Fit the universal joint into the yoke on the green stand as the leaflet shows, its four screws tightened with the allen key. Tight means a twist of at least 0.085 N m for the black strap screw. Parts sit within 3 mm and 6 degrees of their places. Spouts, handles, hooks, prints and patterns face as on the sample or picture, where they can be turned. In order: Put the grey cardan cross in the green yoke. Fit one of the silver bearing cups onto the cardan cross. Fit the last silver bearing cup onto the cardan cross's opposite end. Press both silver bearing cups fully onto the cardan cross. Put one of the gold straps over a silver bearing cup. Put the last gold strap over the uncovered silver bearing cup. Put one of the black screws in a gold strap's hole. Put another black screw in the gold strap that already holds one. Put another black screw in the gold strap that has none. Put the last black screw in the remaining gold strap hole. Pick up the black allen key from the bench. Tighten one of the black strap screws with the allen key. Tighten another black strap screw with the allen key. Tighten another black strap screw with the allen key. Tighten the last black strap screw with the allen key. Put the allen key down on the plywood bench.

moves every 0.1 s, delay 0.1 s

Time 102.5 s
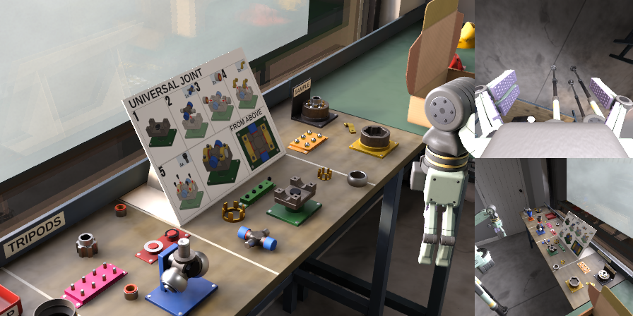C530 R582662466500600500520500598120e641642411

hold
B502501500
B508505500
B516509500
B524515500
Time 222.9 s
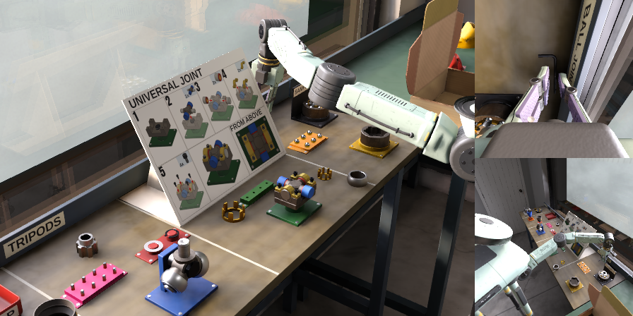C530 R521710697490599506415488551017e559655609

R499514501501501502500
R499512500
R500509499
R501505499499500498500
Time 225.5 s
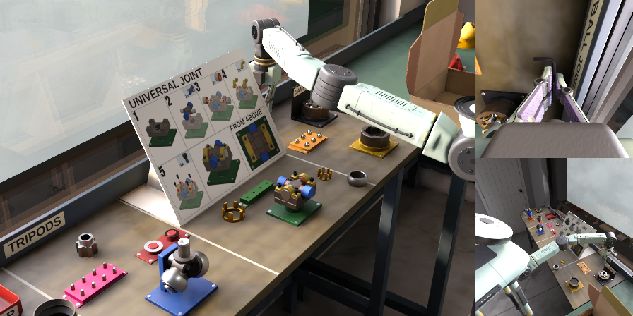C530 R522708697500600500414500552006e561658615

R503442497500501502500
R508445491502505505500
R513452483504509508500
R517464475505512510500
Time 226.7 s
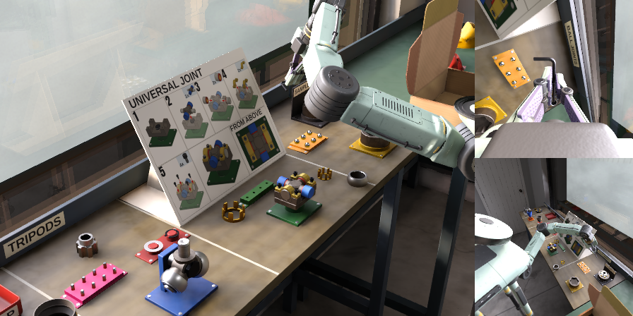C530 R541675672466590527453459578006e553643571

R515501470506515512500
R512500470506515512500
R510500469506515513500e506517448
R508500469506514513500e508521447
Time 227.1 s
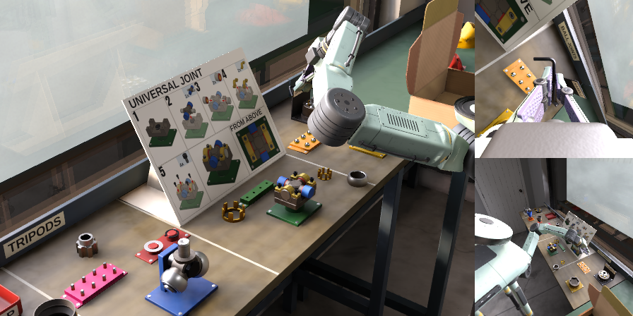C530 R547675660458580543479445581006e553647551

R505500469506514512500e511526448
R502500468506515512500e515532447
R500499468506515512500e519538446
R497499467506514512500e524543447
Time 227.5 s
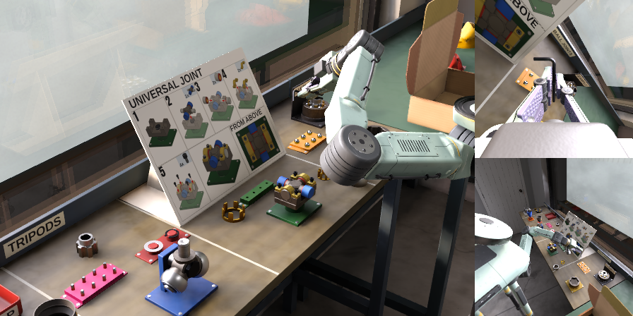C530 R549675647454567558506437577006e558658529

R496500466506514512500e530548448
R494500467506514513500
R493499466506515513500
R493499466506515513500
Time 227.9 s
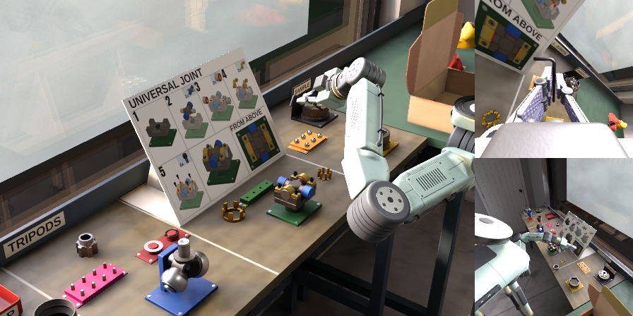C530 R547674633457553573533434567006e569677508

R493499465507515513500
R493499466507514513500
R493499465506514513500e540552490
R494500466506514513500e535546498
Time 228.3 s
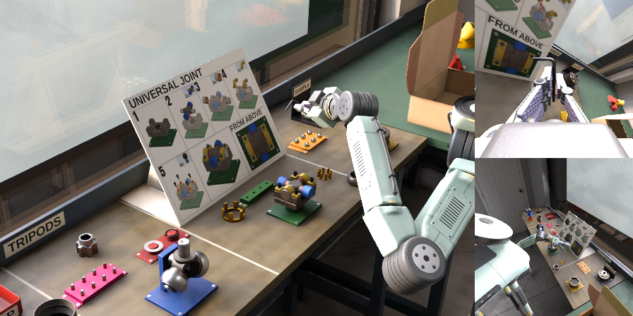C530 R544674619465538586557436552006e587701497

R493499466506515513500
R493499466506515514500
R493500465506515514500
R494501465505515513500
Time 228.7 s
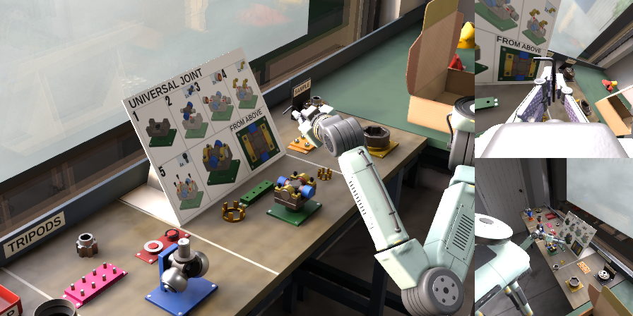C530 R542674605477524594577445532006e599720499

R493500465505515513500
R494501466505515513500e499513511
R494502466506515513500e497509509
R494503466506515514500e493505508
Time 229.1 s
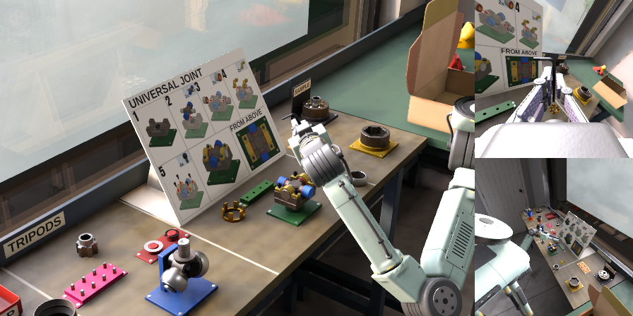C530 R539674590494513599590459511006e602730505

R493504467506515514500e489501507
R494506468505515513500
R494507468505515513500
R494511468505515513500
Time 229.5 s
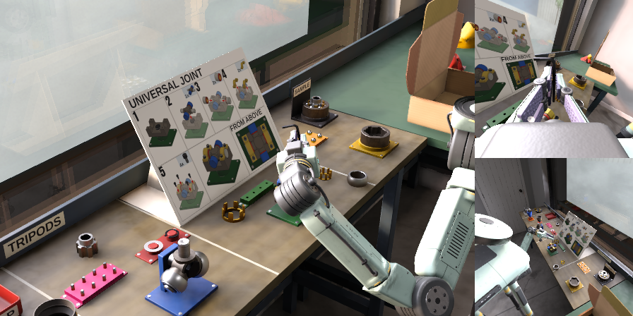C530 R537675576512504599597477489006e599731508

R494514469505515513500e487490500
R496514474505513511500e489489498
R497513479504511509500
R498513488502507506500
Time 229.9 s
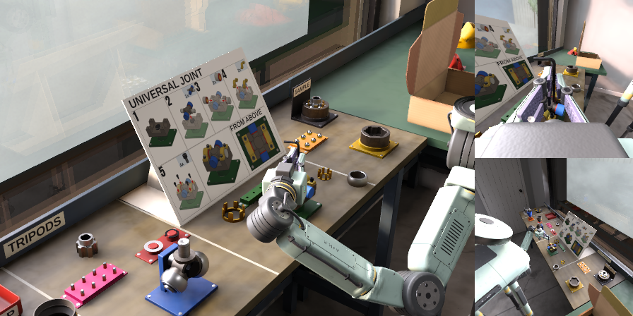C530 R535681563531499595595495469006e594729509

R498511495500504504500
R500506498500502502500
R500502500
hold
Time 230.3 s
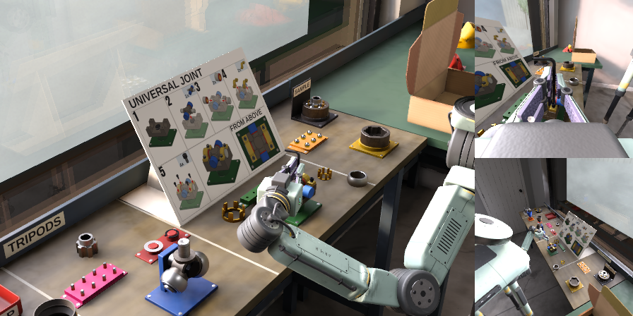C530 R535684561536499593593500464006e592728510

hold
hold
R499501499
R498503498499500500500
R498503498
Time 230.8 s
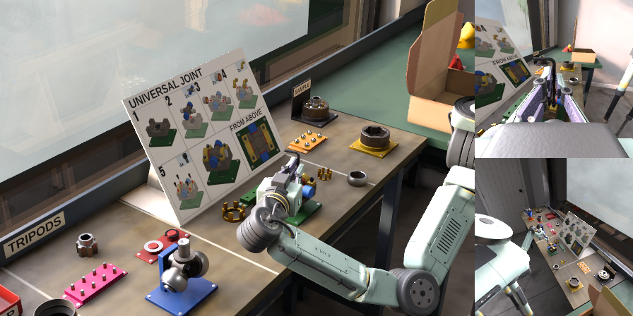C530 R534685561536500593593500464006e592728510

R499503500
R500502501
R501501501
R501501501
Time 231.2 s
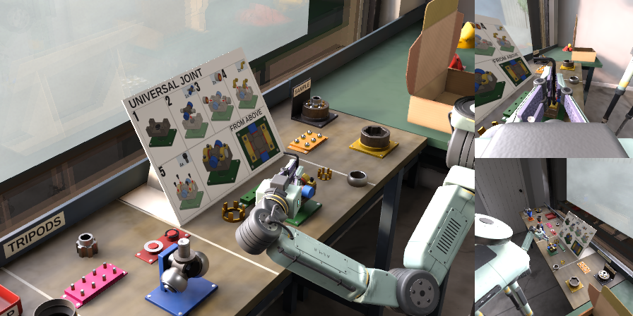C530 R534686561536500593593500464006e591728510

hold
R500502501
R500503500
hold
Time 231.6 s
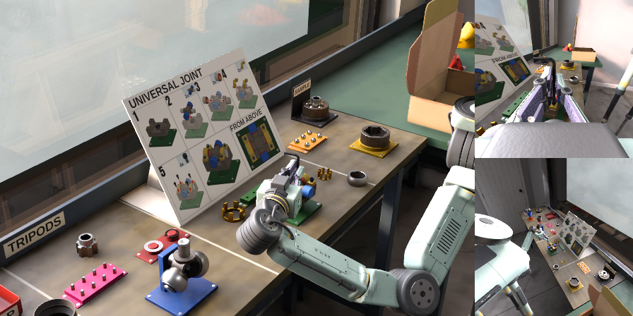C530 R534686561536500593593500464006e592729510

hold
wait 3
R499500500500500500516
hold
hold
